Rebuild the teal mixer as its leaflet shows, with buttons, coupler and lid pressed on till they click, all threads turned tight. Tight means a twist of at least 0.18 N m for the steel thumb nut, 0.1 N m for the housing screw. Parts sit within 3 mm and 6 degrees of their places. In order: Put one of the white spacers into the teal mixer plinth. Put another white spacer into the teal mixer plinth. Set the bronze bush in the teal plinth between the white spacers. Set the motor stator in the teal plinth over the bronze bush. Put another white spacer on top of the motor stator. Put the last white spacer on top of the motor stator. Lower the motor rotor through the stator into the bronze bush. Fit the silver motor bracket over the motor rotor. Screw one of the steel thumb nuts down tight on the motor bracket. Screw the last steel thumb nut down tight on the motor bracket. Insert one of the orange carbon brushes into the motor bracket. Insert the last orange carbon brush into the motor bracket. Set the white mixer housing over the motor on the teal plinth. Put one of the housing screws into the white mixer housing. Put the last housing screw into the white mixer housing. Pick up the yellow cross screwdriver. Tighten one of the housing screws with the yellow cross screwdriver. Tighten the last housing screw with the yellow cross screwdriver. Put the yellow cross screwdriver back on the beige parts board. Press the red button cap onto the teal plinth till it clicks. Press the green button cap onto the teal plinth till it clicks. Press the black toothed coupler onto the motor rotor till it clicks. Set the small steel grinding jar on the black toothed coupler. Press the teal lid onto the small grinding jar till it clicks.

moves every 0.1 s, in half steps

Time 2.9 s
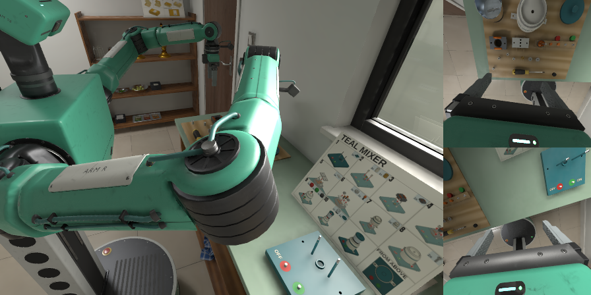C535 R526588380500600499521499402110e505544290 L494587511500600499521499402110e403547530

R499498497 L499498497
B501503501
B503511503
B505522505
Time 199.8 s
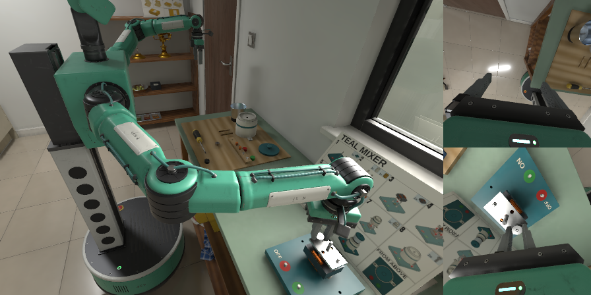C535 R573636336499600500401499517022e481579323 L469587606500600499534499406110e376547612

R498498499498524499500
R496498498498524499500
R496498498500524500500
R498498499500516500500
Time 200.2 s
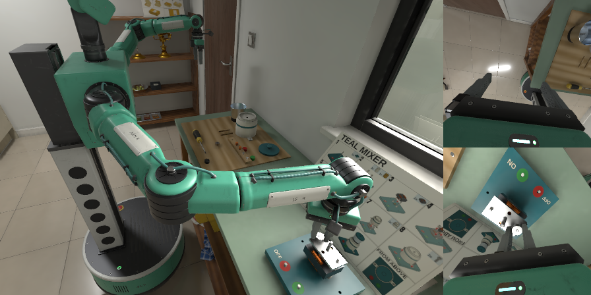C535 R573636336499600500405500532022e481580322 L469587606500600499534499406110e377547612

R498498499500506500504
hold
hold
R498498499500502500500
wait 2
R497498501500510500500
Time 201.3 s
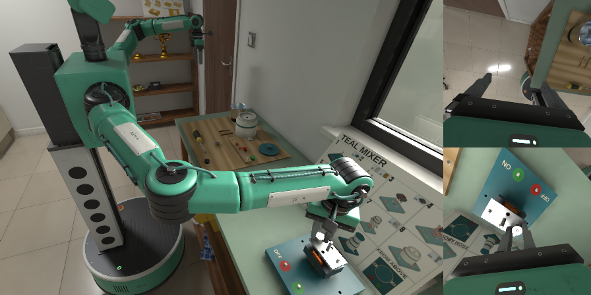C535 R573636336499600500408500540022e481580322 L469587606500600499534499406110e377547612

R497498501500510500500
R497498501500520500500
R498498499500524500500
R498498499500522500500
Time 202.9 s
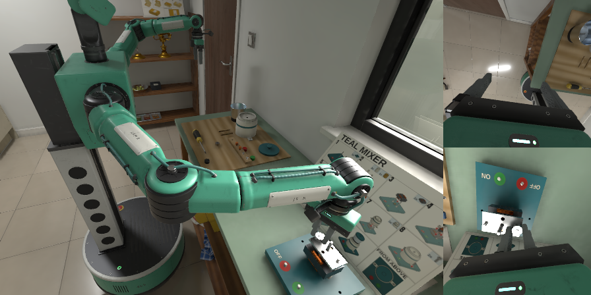C535 R573636336499600500434500575022e481579323 L469587606500600499534499406110e377547612

hold
hold
R498498499500510500500
R498498499500516500500
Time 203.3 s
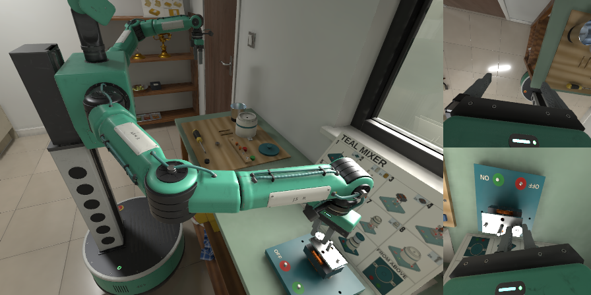C535 R573636336499600500437499578022e481579323 L469587606500600499534499406110e377547612

hold
hold
R498498499500502500510
R498498499500502500506
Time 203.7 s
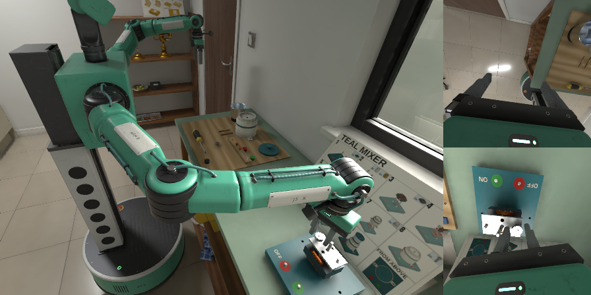C535 R573636336499600500439499580032e481579323 L469587606500600499534499406110e377547612

R497494501
R496474504
R492454512500498500500
R484452528500482500500
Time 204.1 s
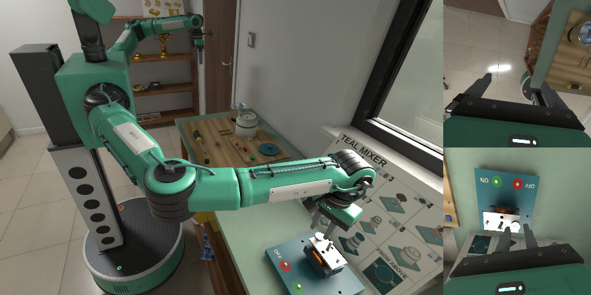C535 R572630338499600500438499578028e481578322 L469587606500600499534499406110e377547612

R475464546500466500500
R469482563500454500500
R464498573500446500500
R459508578500444500500
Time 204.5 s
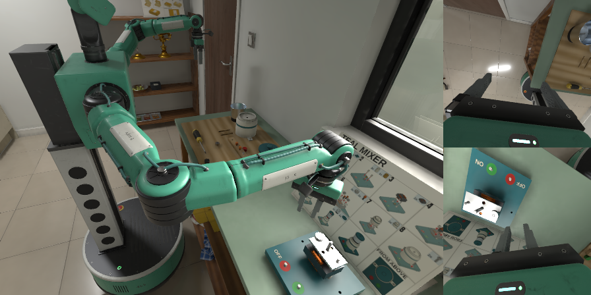C535 R565628352499600499414500551028e479578320 L469587606500600499534499406110e377547612

R459510578501444498500
R458510580501442498500e501496498
R458510580500444500500
R460508581502444501500
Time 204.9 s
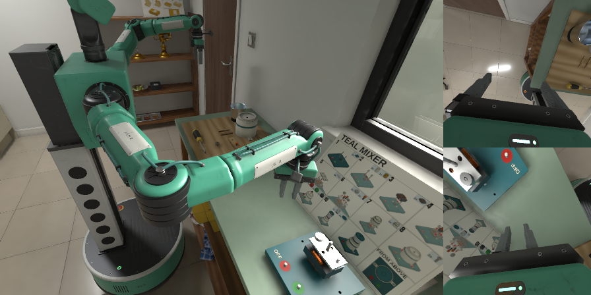C535 R557630370500600499400501509028e478578320 L469587606500600499534499406110e377547612

R461510579502444501500
R459510578500444500500
R459510578500444500503
R459508578500444500500
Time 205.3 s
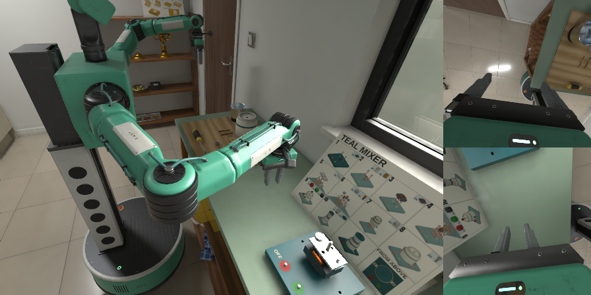C535 R548633387501600499406500466031e481579322 L469587606500600499534499406110e377547612

R460508581500444500500
R458510580502444501500e528502525
R459510578502444501500e530496529
R459510578500444500500
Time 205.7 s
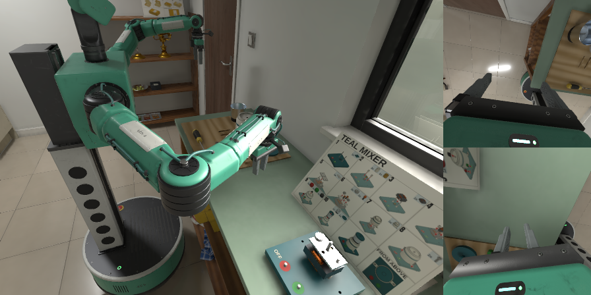C535 R539635405501600500429500430031e486579327 L469587606500600499534499406110e377547612

R459510578500444500500
R459510578500444500500
R461510579500444500500
R458510580502444501500
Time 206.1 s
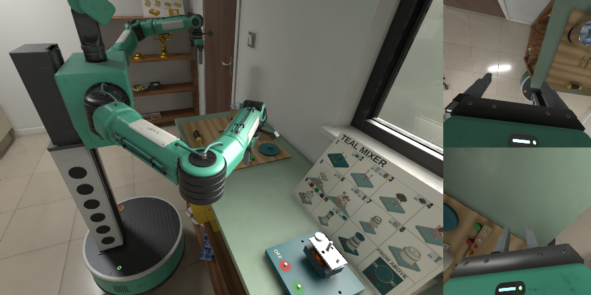C535 R531638423501600500465500406031e494581335 L469587606500600499534499406110e377547612

R458510580502444501500
R459510578500444500500e539506557
R459510578500444500500e540502564
R459510578500444500500
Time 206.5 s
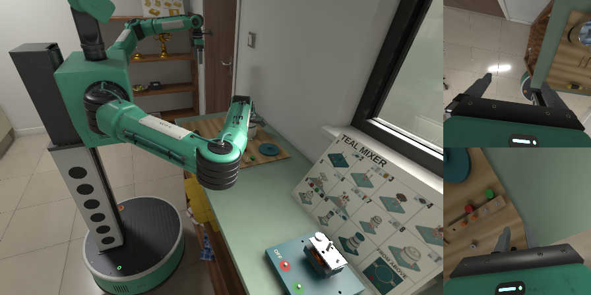C535 R522641440500600500508500400031e502582347 L469587606500600499534499406110e376546612

R459510578500444500500
R459510578502444501500
R459510578502444501500
R459510578500446500500e530504580
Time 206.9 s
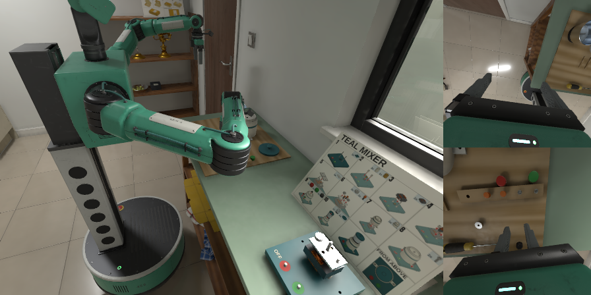C535 R513643458500600500550500413031e510585363 L469587606500600499534499406110e376546612

R459510578500446500500e527500580
R459508578502444501500
R458510575502444501500
R460514572500446500500
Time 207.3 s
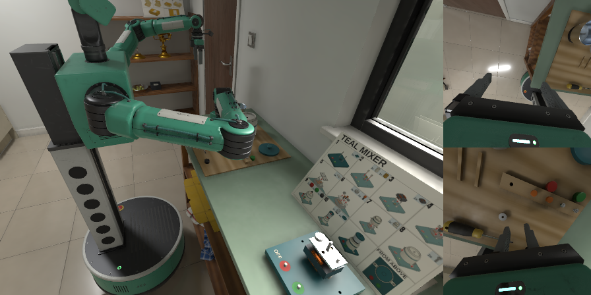C535 R504646475499600500581501442031e515586381 L469587606500600499534499406110e376547612

R466518564500450500500
R479526539501470498500
R491528513503490499500
R497518501
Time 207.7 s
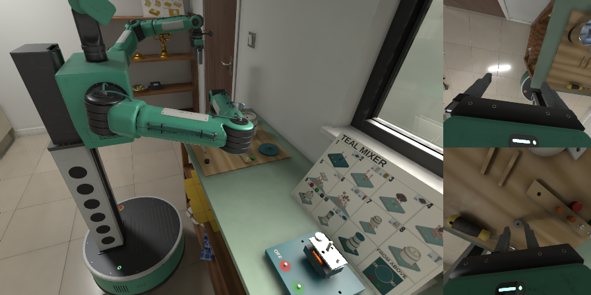C535 R501651483500600500591500458031e516589391 L469587606500600499534499406110e377547612

hold
hold
hold
R499498497
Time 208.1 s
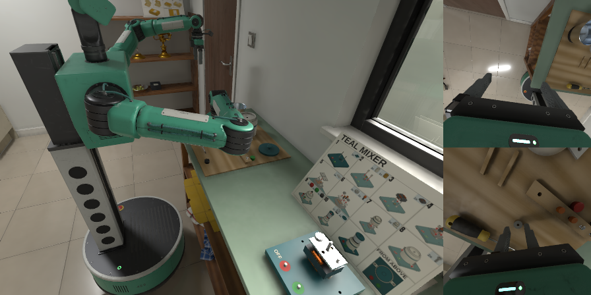C535 R501652483500600501591501458031e516590391 L469587606500600499534499406110e376547612

hold
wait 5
R500500496
hold
R499498497
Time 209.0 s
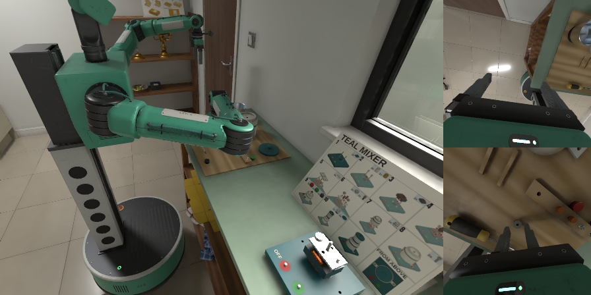C535 R501652483500600501591501458031e516590391 L469587606500600499534499406110e376547612

hold
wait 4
R499516497498498499500
R500532496
R499534497
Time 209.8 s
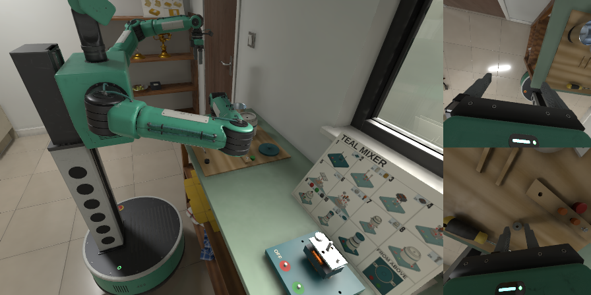C535 R501655483500600500591500459031e516592391 L469587606500600499534499406110e376547612

R499526497e498510504
R499514497
hold
hold
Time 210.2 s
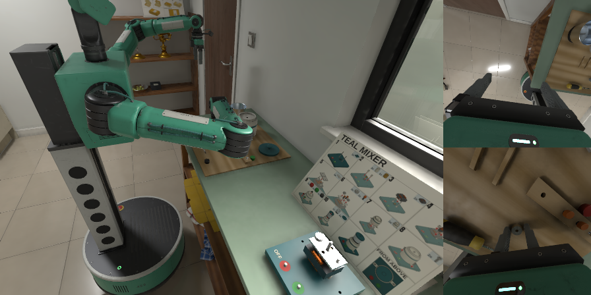C535 R501659483500600500591500459031e515593392 L469587606500600499534499406110e376547612

R498498499500500500488
hold
hold
hold
R499496497
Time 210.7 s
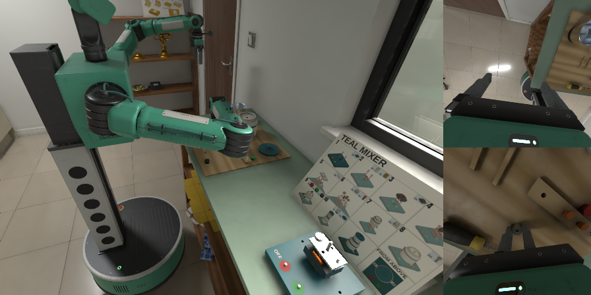C535 R501659483500600500591500459022e515593392 L469587606500600499534499406110e376547612

R499480497
R499466497
R499464497
R497470496
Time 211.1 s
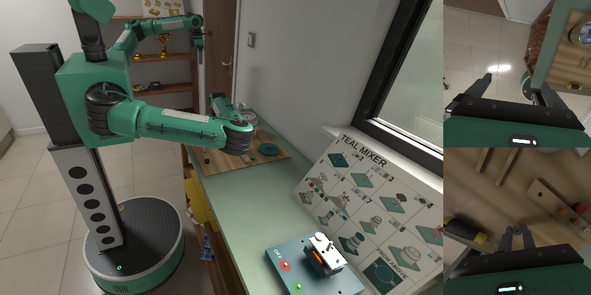C535 R501654483500600500591500459022e516590391 L469587606500600499534499406110e376547612

R497482496
hold
hold
R512490475500494500500
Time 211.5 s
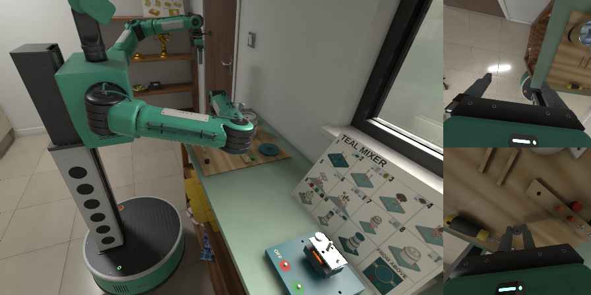C535 R501652483500600500591500459022e516589391 L469587606500600499534499406110e376547612

R525480445500486500500
R537476420502480501500e491476420
R543478405500476500500
R545478400500476500500
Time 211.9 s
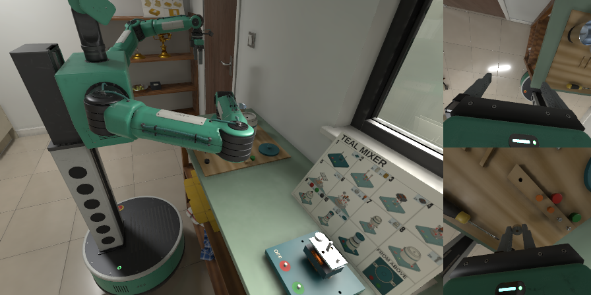C535 R509647467500600500596500472022e514585375 L469587606500600499534499406110e376547612

R547478401500476500500
R546478402500474500500
R544478401500474500500e463482412
R547478401500476500500e460478418
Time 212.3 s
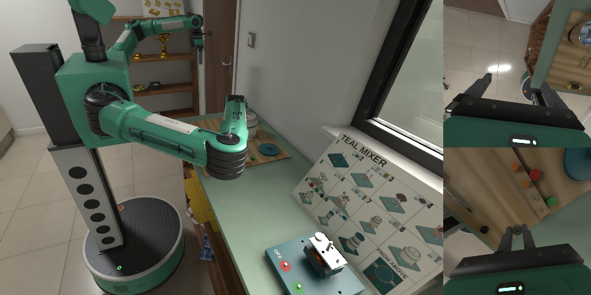C535 R519643445499600500600501491022e506582353 L469587606500600499534499406110e376547612

R547478401498476499500
R547478401498474499500
R545478400500474500500
R545480400500474500500
